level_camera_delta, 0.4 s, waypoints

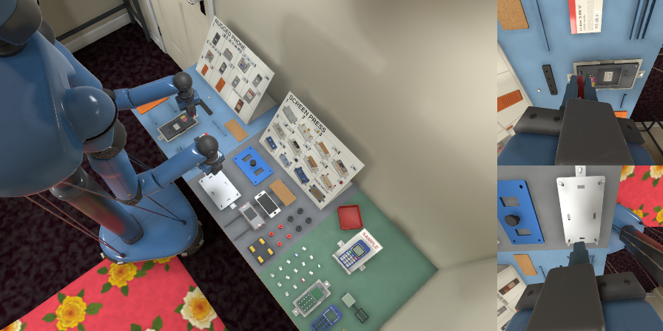R -140 1271 530, 0 100 -1, -68 0 -73, 0. L -256 1311 833, 0 100 0, -91 0 -41, 14. Base. Camera 1407, 0 92 40, 100 0 0

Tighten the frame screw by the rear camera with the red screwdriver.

R500500500500500500501 L498503499500524500487 B500500500
